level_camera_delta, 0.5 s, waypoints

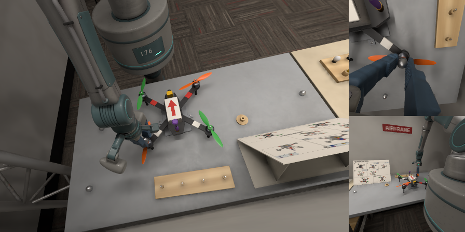R -185 570 183, 0 100 0, -27 0 -96, 21. Base. Camera 684, -11 89 45, 99 12 0

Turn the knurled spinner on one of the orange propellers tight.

R493499506500601500510 B500500500
